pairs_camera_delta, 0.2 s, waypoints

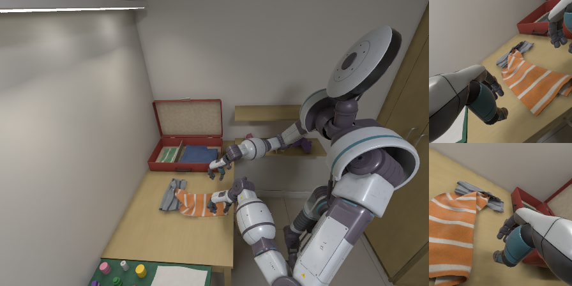R 16 236 1367, 5 82 56, -93 -16 32, 34, tips 21 31 153, 30 85 155, 6 86 155. L 31 371 1117, 1 82 57, 98 11 -18, 33, tips 22 -31 153, 30 -85 154, 6 -85 154. Base. Camera 1056, -6 -83 -56

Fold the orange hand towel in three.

R: position x=-14 y=-8 z=+11 rotation rx=-0.2 ry=-1.3 rz=-0.9 grip=+1 thumb thumb_x=+0 thumb_y=+0 thumb_z=+0 index index_x=+0 index_y=+1 index_z=+0 middle middle_x=+0 middle_y=+1 middle_z=+0 | L: position x=+16 y=-2 z=+46 rotation rx=-0.2 ry=-0.4 rz=+0.0 grip=+1 thumb thumb_x=+0 thumb_y=+0 thumb_z=+0 index index_x=+0 index_y=+0 index_z=+0 middle middle_x=+0 middle_y=+0 middle_z=+0 | base forward=+1 left=+0 turn_left=+0.0
